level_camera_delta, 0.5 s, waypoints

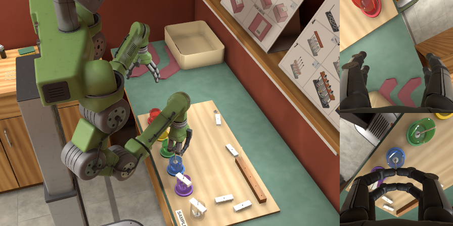R 20 1162 1121, 1 100 1, 47 -1 88, 0, tips 18 -7 130, 18 6 130, -18 6 130, -18 -6 130. L -151 1139 1611, 0 100 0, -97 0 22, 126, tips 18 74 147, 18 -74 146, -18 -74 147, -18 74 147. Base. Camera 1301, -1 65 76, 100 2 0

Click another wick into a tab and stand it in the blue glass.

R500543500500500499501t500507495i500490494m500490494r500510494 L500500499500499500500t500500500i500500500m500500500r500500500 B500500500
